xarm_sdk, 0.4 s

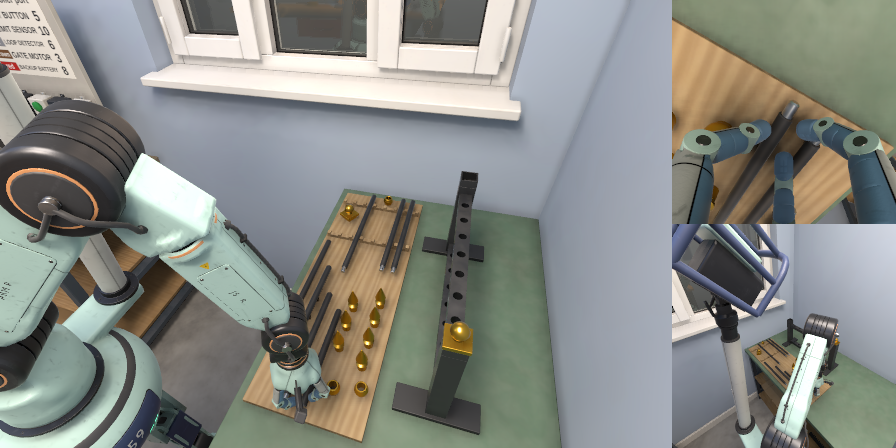R 364 167 41, 0 0 -100, -100 0 0, 28, tips 0 -22 146, 19 11 147, -19 11 146. Base. Camera 570 -106 787, -27 69 -67, 95 32 -5
arm.set_servo_cartesian([363.6, 167.2, 40.9, 179.9, -0.1, -90.0])
arm.set_gripper_position(165)
arm.move_thumb(0.0, -22.0, 146.5)
arm.move_index(18.7, 10.6, 146.5)
arm.move_middle(-19.0, 10.8, 146.1)
base.move(0.0, 0.0, 0.0)

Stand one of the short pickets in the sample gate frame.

arm.set_servo_cartesian([363.9, 167.6, 27.2, 180.1, 0.0, -90.0])
arm.set_gripper_position(175)
arm.move_thumb(0.0, -22.7, 146.8)
arm.move_index(19.4, 11.1, 147.0)
arm.move_middle(-19.8, 11.4, 146.5)
base.move(-0.1, 0.2, 0.0)
